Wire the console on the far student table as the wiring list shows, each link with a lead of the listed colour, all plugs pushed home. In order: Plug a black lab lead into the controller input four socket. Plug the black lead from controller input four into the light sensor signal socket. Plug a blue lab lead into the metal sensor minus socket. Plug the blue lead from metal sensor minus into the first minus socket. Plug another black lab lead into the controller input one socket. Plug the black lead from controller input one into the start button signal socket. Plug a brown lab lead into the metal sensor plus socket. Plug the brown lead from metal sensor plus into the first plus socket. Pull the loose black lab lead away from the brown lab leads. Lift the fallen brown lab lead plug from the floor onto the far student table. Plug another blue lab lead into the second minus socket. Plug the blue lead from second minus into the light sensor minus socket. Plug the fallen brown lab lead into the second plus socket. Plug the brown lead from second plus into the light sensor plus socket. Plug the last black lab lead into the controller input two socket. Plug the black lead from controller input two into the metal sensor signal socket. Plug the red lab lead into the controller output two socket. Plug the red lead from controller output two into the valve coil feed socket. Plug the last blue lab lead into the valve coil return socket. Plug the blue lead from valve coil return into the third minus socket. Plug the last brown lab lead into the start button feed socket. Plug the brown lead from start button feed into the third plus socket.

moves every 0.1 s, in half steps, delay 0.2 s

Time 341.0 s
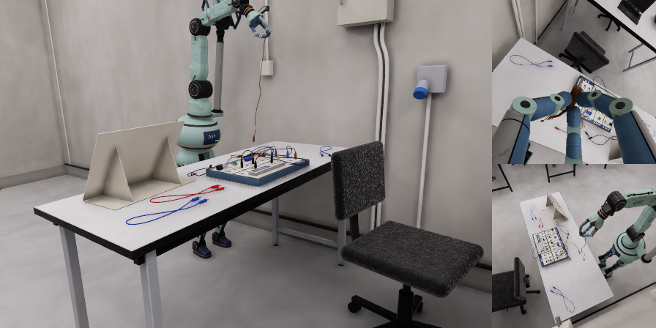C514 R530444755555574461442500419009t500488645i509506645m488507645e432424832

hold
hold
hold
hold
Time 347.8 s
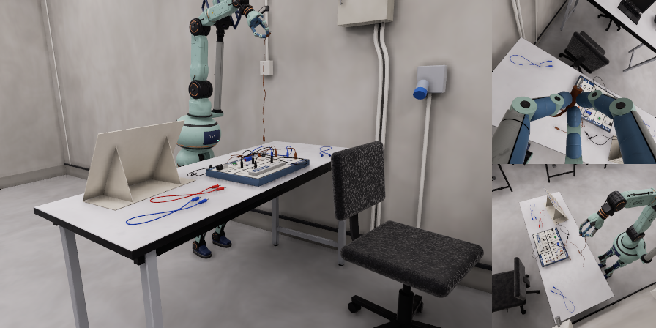C514 R530444755555574461442500419009t500488645i509507645m488507645e432424832

hold
hold
hold
hold
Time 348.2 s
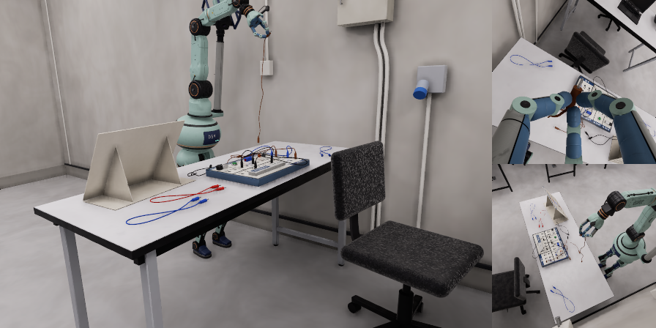C514 R530444755555574461442500419009t500488645i509507645m488507645e432424832

hold
hold
hold
hold
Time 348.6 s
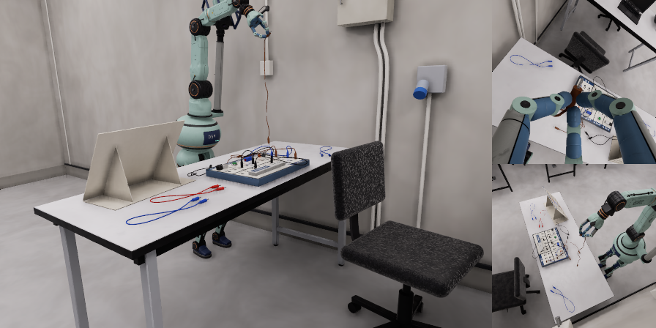C514 R530444755555574461442500419009t500488645i509507645m488507645e432424832

hold
hold
hold
hold
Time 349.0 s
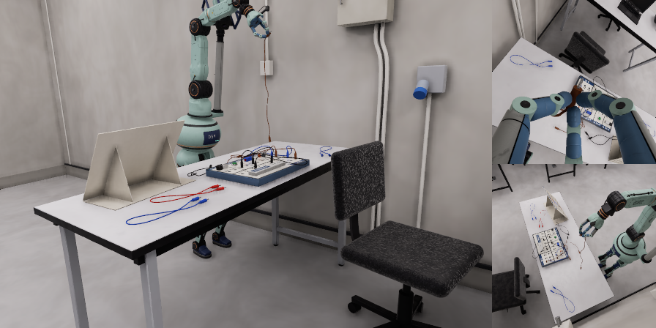C514 R530444755555574461442500419009t500488645i509507645m488507645e432424832

hold
hold
hold
hold
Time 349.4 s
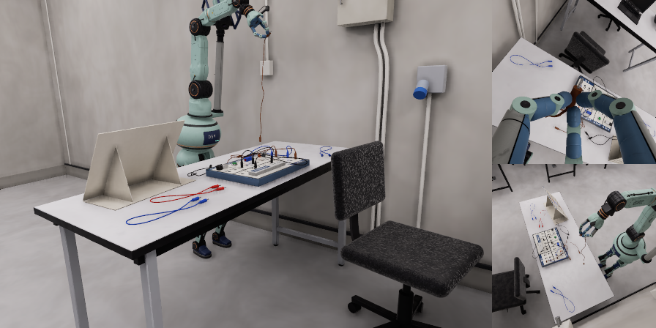C514 R530444755555574461442500419009t500488645i509507645m488507645e432424832

hold
hold
hold
hold
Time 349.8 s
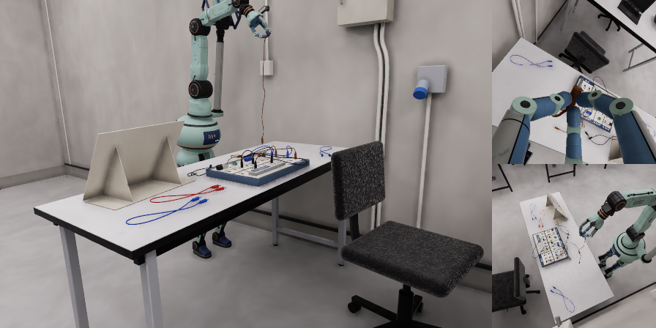C514 R530444755555574461442500419009t500488645i509507645m488507645e432424832

hold
hold
hold
hold
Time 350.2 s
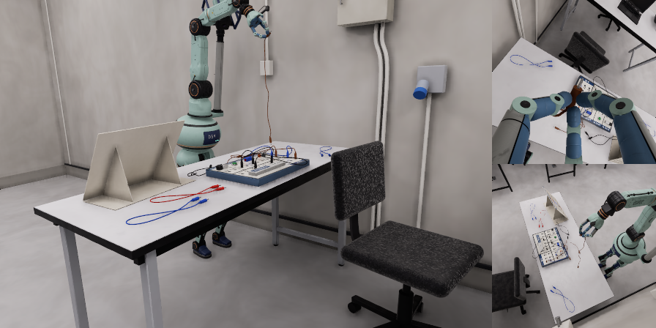C514 R530444755555574461442500419009t500488645i509507645m488507645e432424832

hold
hold
R500504500
R503528504
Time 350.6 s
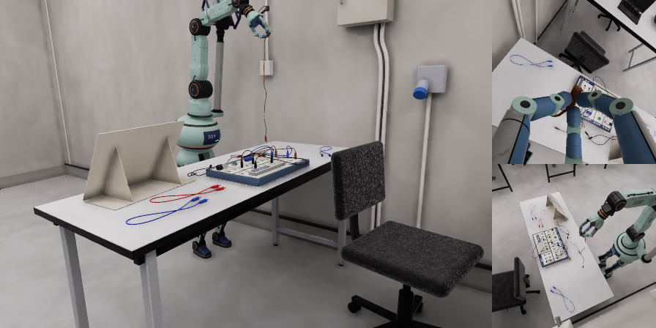C514 R530444755555574461442500419009t500488645i509507645m488507645e432424832

R505556507500498500500
R508576511500496500500
R509584513500496500500
R514580527
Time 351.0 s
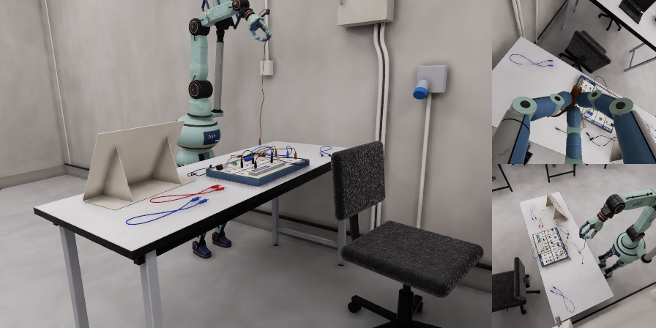C514 R531450755555574461442500419009t500488645i509507645m488507645e430424833

R517574542501498503500
R522570551
R523568553
R525570553
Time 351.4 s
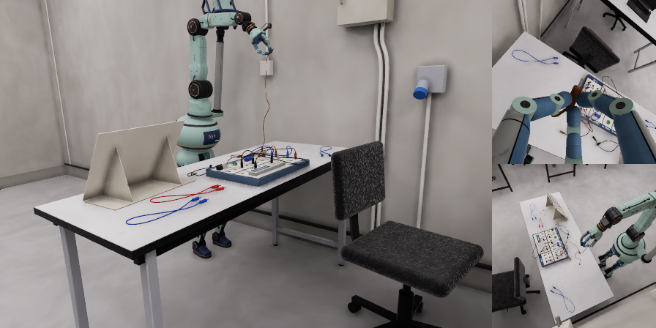C514 R534468761555574462444500417009t500488645i509507645m488507645e428424834

R526570551
R529570550503500504500
R532568549507500508500
R535568546508498511500
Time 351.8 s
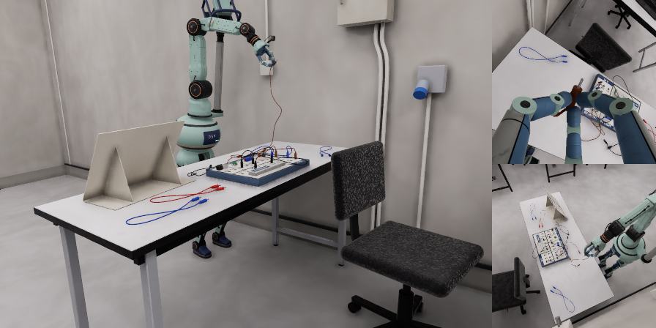C514 R539481771555574462444499417009t500488645i509507645m488507645e428424832

R539568543508498511500
R541568538506500510500
R545568535506500510500
R550568529508502511500
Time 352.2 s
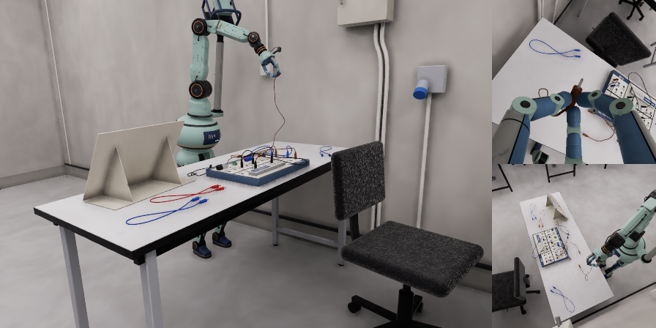C514 R547498782550580466444500417009t500488645i509507645m488507645e436424828

R553568519508506511500
R556570509509514509500
R559568502509522509500
R558568491507526508500
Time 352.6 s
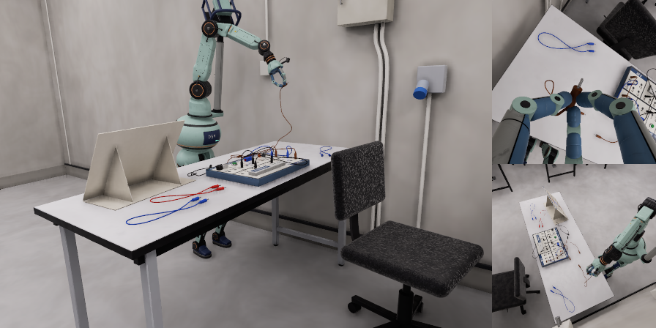C514 R556511788543585469442499418009t500488645i509507645m488507645e453428824

R554568480507526508500
R546570469509526509500
R540568459510526507500
R529568450508526506500
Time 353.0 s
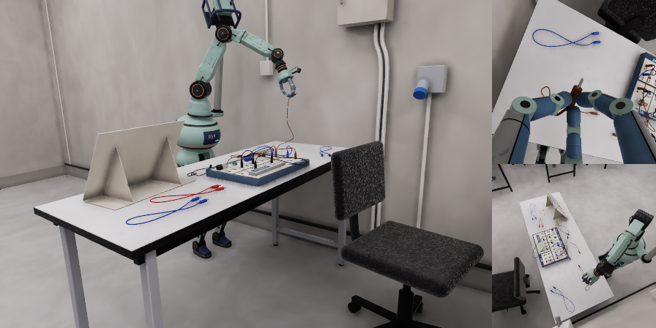C514 R570528786530590469428500431009t500488645i509507645m488507645e473437821

R516568445508526506500
R503568444511526505500
R495568442511526505500
R488568443511526505500
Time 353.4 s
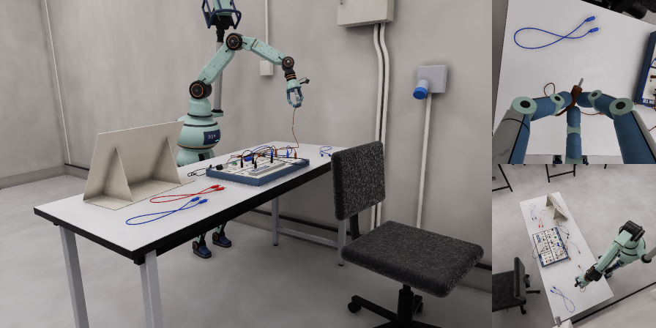C514 R576544776518594471416499446009t500488645i509507645m488507645e488450815

R483568445511526505500
R477570447512526503500
R472568448510526503500
R468568451510526503500
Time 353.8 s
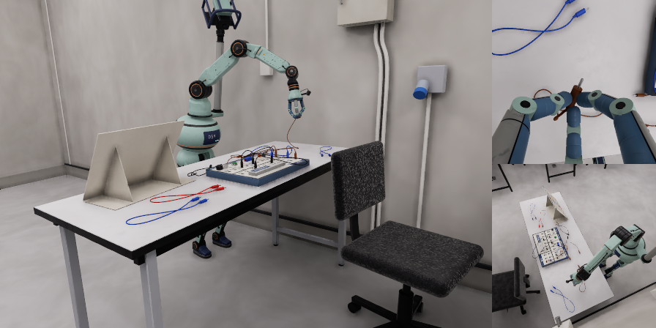C514 R573559764509597476407500464009t500488645i509507645m488507645e495460806

R466568452513528502500
R467568455513526502500
R465570454513526502500
R466568452511526501500
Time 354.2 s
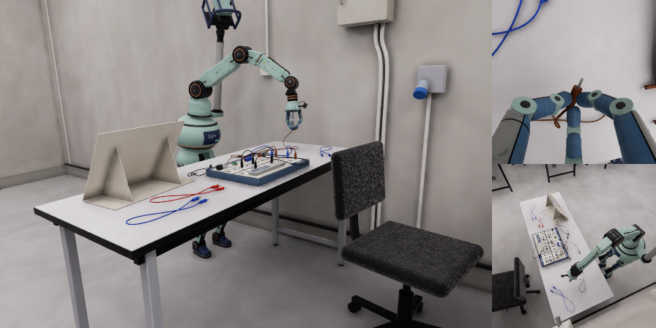C514 R567574753503599484401500483009t500488645i509507645m488507645e497470797

R468566451512526499500
R473566451512518499500
R476564453512510499500
R483550463507504499500
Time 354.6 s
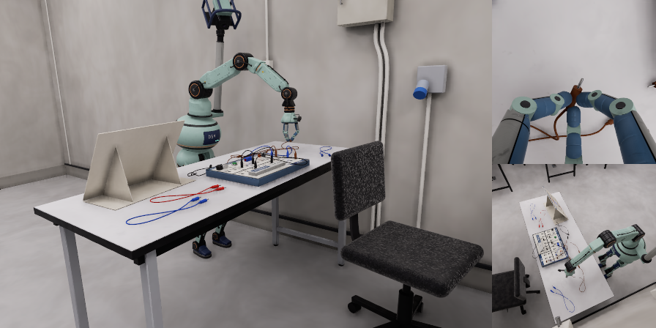C514 R559589743500600493400500503009t500488645i509507645m488507645e498480788

R490536471503500499500
R495528478
R495522482500500500500
R498518486
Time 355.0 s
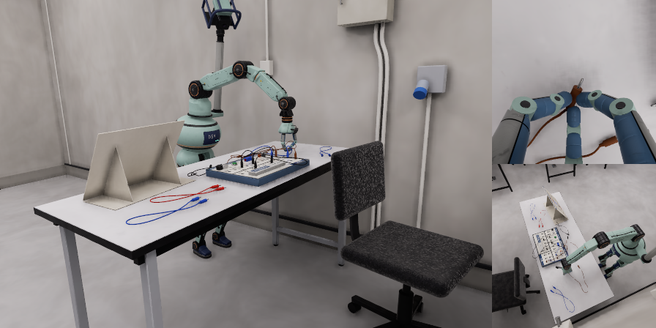C514 R555600735500600500400500507009t500488645i509507645m488507645e497492780

R497516488
R497516488
R500514487
hold
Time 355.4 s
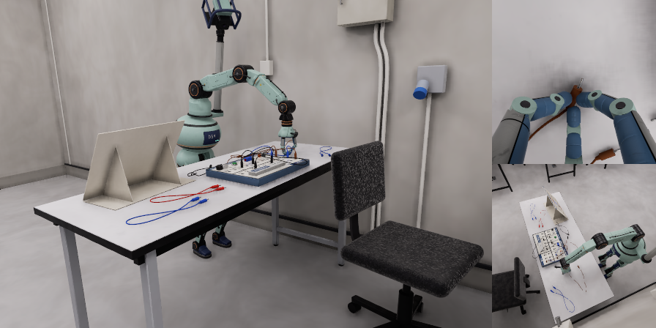C514 R555604732500600500400500507009t500488645i509507645m488507645e497497778

R499504497
hold
hold
hold
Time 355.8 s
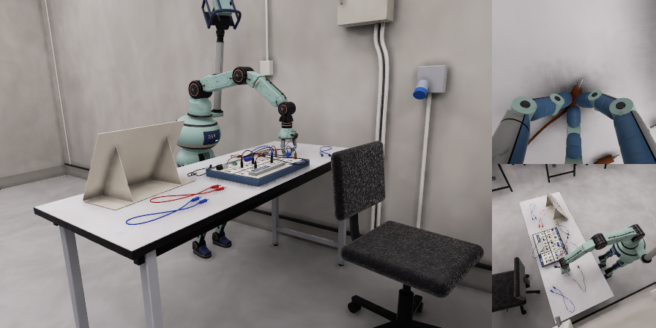C514 R554606730500600500400500507008t500488645i509507645m488507645e497499777

hold
Rt500508496i497495497m502495498
R501502498t500501500i499500500m501500500
Rt500498500i502501500m498501500
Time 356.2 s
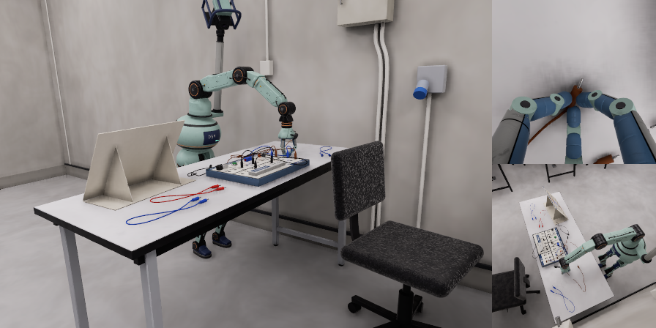C514 R554606730500600500400500507008t500488645i509507645m488507645e497499777

Rt500496500i504502500m496502500
Rt500492500i509503501m494503500
Rt500490501i511503502m492504502
Rt500493501
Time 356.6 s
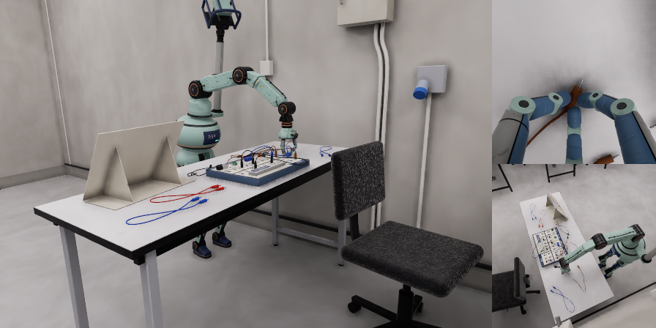C514 R555606730500600500400500507012t500486645i509508644m486508645e497499777

R500498500t500497501i504501501m498501501
R500492500
R500486500m501500500
R500474500
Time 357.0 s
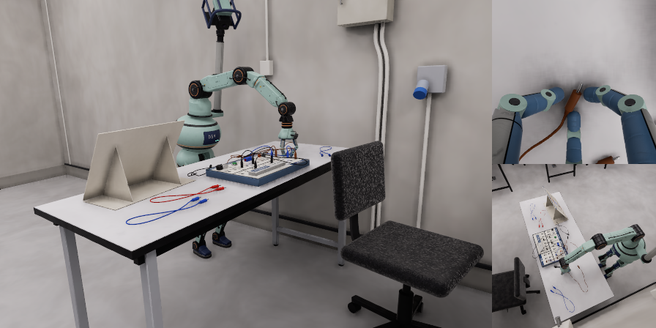C514 R554606730500600500400500507030t500477646i519511646m480512646e497499777

R500462500
R500452500
R500448500
R500466500
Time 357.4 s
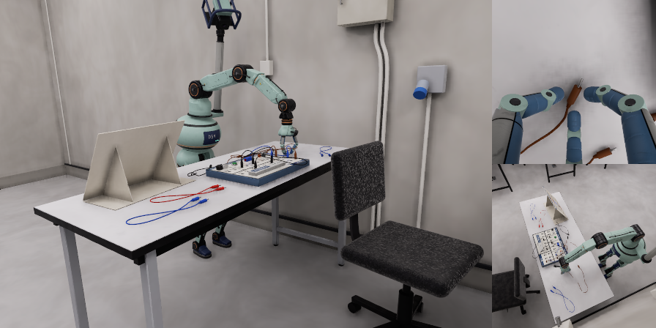C514 R555601729500600499400500507029t500477646i520511646m480512646e497495778

hold
R500500500
hold
R500498500500496500500t500505500i496498500m503498500
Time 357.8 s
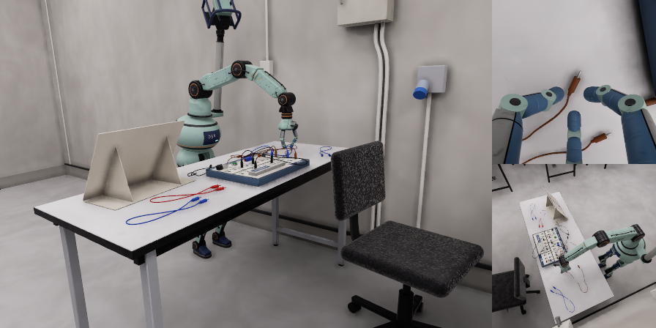C514 R554593730500600499400500507029t500477646i520511646m480512646e496490779

R500488500496474503500
R500476500495452506500m503498500
R501470503494442508500t500502499i497498499m503498499
R501470503491440509500t500509496i489493494m512493494
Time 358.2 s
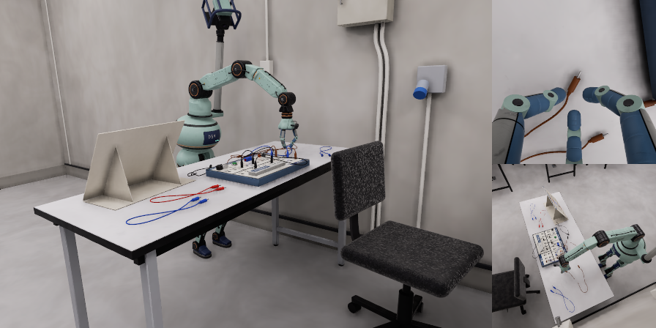C514 R554592729499600498400499499024t500481647i517510646m482511646e496489779

R502470501491440509500t500503499i496498499m503498499
R502470501492440512500t500508497i491495495m509495495
R499470502494440513500t500495502i505503503m495503503
R502470501496440513500t500495502i505503503
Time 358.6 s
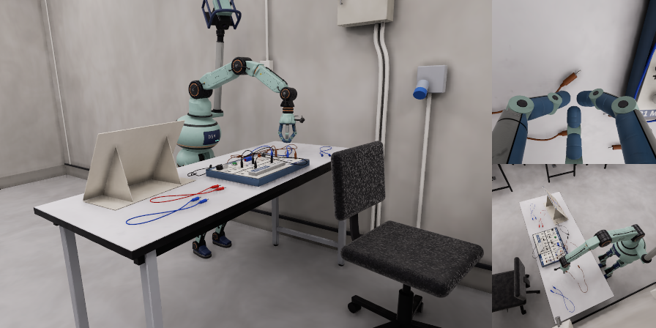C514 R554586730495599491410492456008t500487644i510505643m490506643e496485782

R501472503495442515500t500494503m494503504
R503472504495442515500
R504470506496440518500
R504474511496440518500
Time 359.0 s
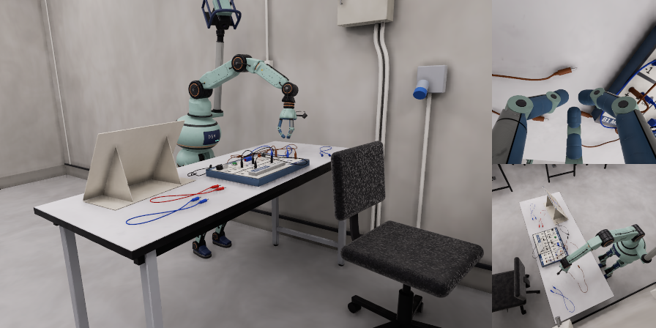C514 R554579730491598483440481422017t500483646i514508646m486508646e496481786

R506476514496442518500
R509478518497442519500
R510482520498444521500
R510484520498444521500
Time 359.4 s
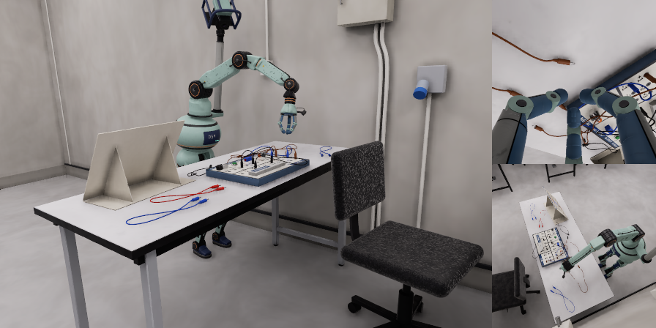C514 R555573732488596475483473405018t500483647i514508646m485508647e497477790

R511488523498442521500
R510490525499444524500
R512494526499444524500
R512496526501444525500
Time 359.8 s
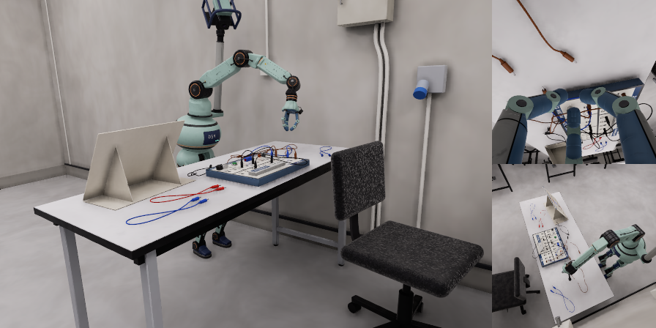C514 R557570736485593467528472408018t500483647i514508646m485508647e498474794

R512496526500444527500
R510498525500446527500
R512500526500446527500
R512500526499446529500
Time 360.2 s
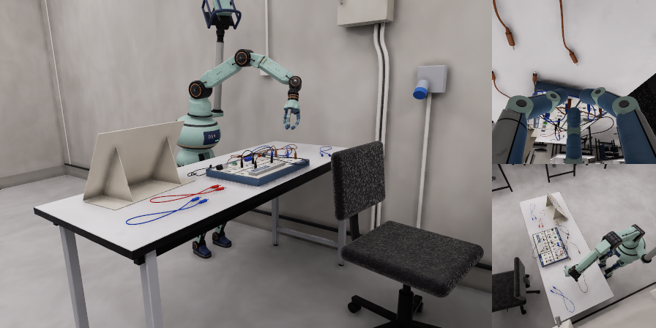C514 R560569741483590460568482429018t500483647i514508646m485508647e500473799

R511502528500446531500
R511502528500448531500
R512502526501448530500
R512502526500448531500
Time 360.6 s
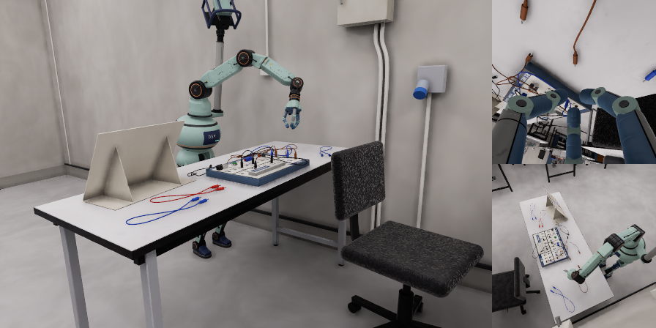C514 R562569747481586453593500463018t500483647i514508646m485508647e503474803

R510502525499448533500
R511504528499448533500
R512504526499450533500
R512502526499450533500
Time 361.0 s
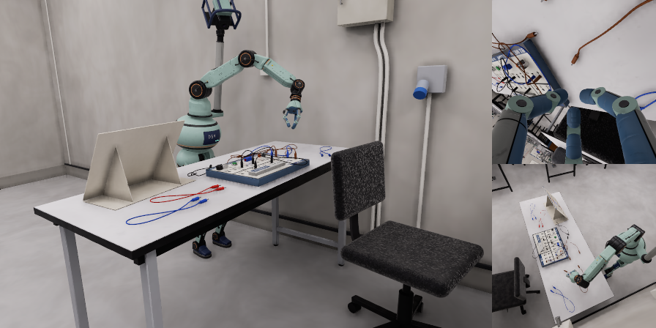C514 R565569752481582446597523502018t500483647i514508646m485508647e505474808

R510502525499450535500
R509502527498450537500
R509504527499450538500
R512502526499452538500
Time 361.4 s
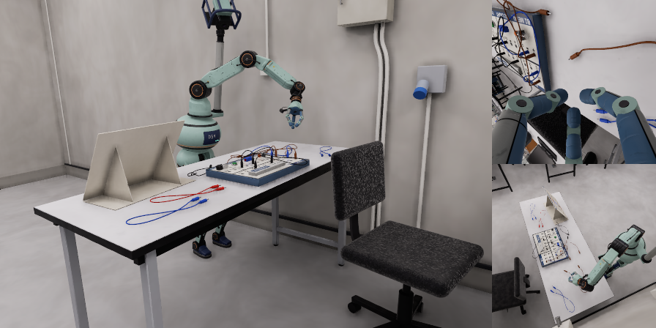C514 R567569758483577438581547536018t500483647i514508646m485508647e507475812

R512502526498452537500
R512502526497452538500
R510502525497454538500
R510504525496458536500
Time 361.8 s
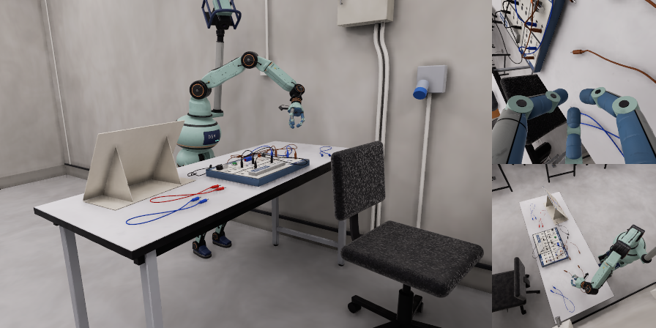C514 R570570763486572432546566560018t500483647i514508646m485508647e508475817

R506502516496472522500
R502500505498490508500
R500500500
hold
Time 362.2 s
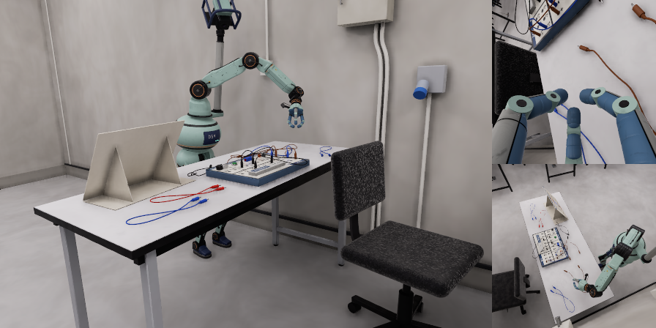C514 R572570768490567426510574566018t500483647i514508646m485508647e509476821

hold
hold
B503500500
B514498501
B529497503
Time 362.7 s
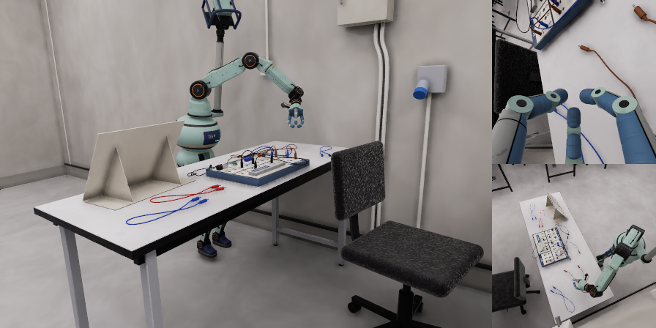C514 R572570768490567426509574566018t500483647i514508646m485508647e509476821

B543495504
B552494505
B557494505
B558494505
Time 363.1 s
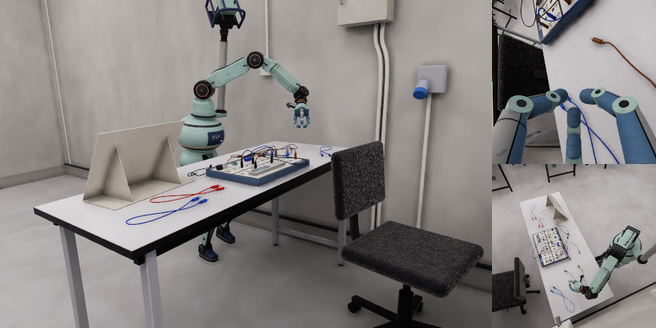C514 R580569761491567426509575566018t500483647i514508646m485508647e517476813

B553494505
B545495504
B532496503
B518498502
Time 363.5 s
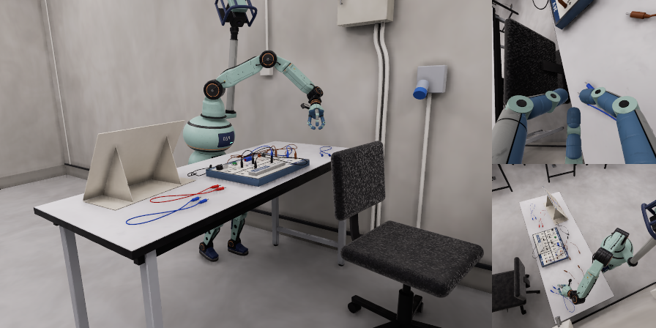C514 R600570743492567426508574567018t500483647i514508646m485508647e534476797

hold
hold
hold
hold
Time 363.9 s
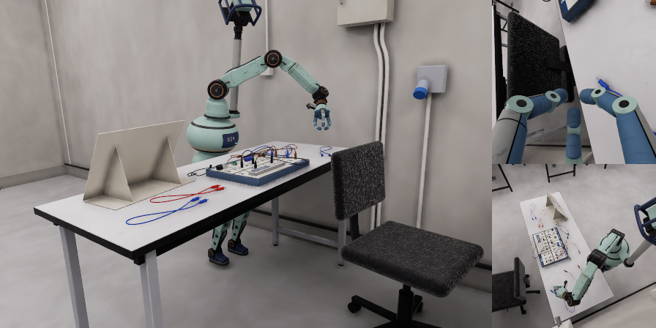C514 R605570739492567426507574566018t500483647i514508646m485508647e541476790

hold
hold
hold
R498536499
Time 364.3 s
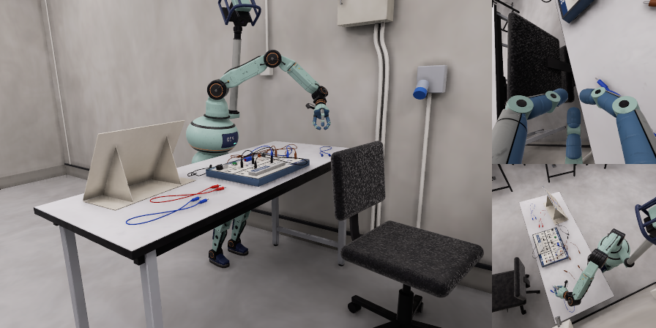C514 R605570739492567426507574566018t500483647i514508646m485508647e541476791

R498574499
R500590500
R500584500500500500500
R498570499
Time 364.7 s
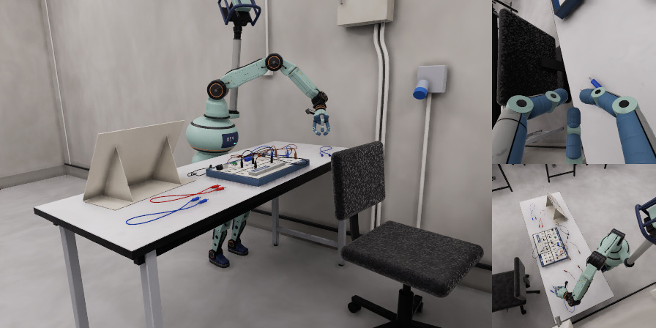C514 R604578739492567426507574566018t500483647i514508646m485508647e543481790

R498554499
R498530499
hold
hold
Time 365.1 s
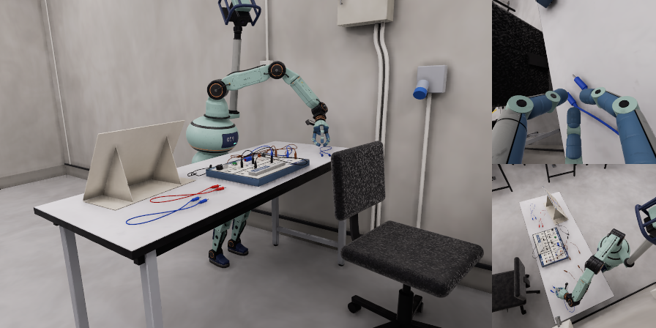C514 R604594739491567426507574566018t500483647i514508646m485508647e547492790

R500500500
R500506496500502500500
R500526479500504500500
R499548463500506500500
R499550468
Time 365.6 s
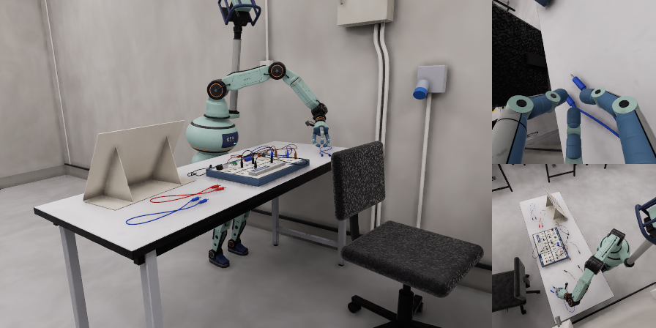C514 R604595739491567426508574566018t500483647i514508646m485508647e547493790

R499538481500502500500
R498526495
R500520500
R500512500
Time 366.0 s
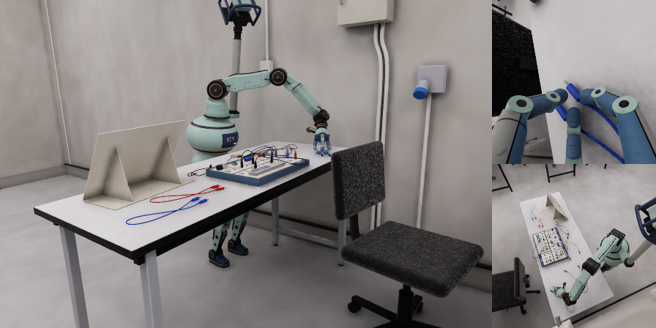C514 R604604733489567426510574566018t500483647i514508646m485508647e549503786

Ri500503501m499504501
Ri500505502
Rm499506502
Ri489497499m511497499
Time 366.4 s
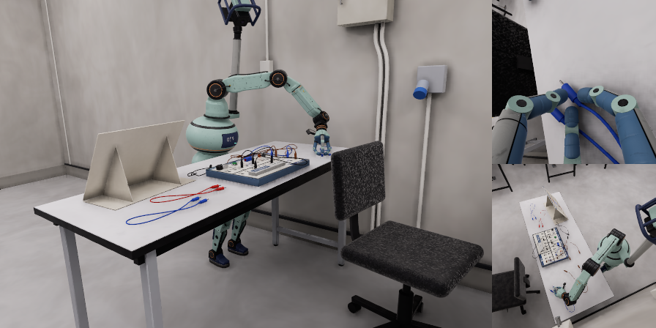C514 R604606733489567426510574566016t500483647i515505646m486505645e549504786

Ri482493489m518493489
Ri483493489
Ri489498493m512497492
Ri490501496m511501495
